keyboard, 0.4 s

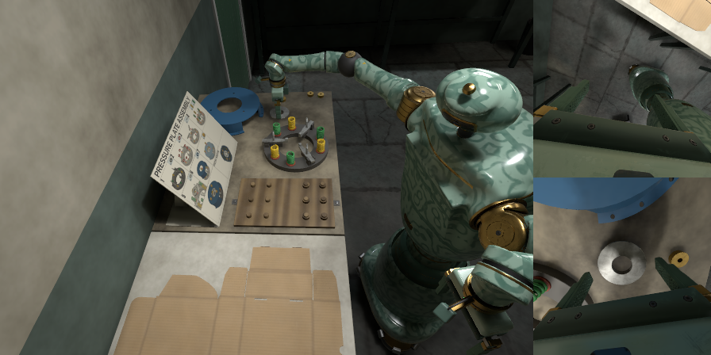R -18 898 1194, 1 100 0, 7 0 100, 110. L 323 704 211, 0 100 0, -14 0 99, 110. Base. Camera 925, -6 75 66, 100 8 0

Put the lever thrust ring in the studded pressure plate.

R> f2
